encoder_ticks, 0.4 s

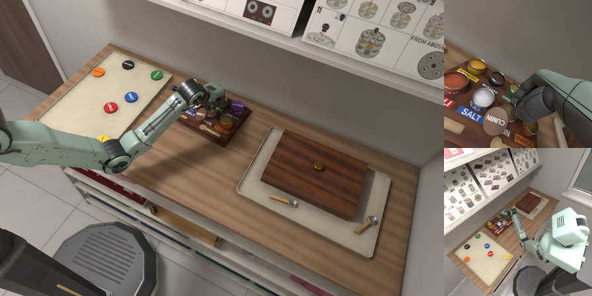R joints 33 31 90 13 -80 -17, 690 -319 90, 10 -2 -99, 97 -23 10, 1, tips 20 45 149, 31 68 150, 8 64 150, -13 48 80. Torso joints 645. Base. Camera -111 -641 1075, 53 17 -83, 38 -92 5
2425,2402,3073,2201,1135,1855,1,20,45,149,31,68,150,8,64,150,-13,48,80,645,0,0,2048

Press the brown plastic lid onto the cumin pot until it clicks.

2418,2388,3107,2178,1135,1895,23,20,34,149,31,79,150,8,78,150,-13,48,80,645,0,0,2048
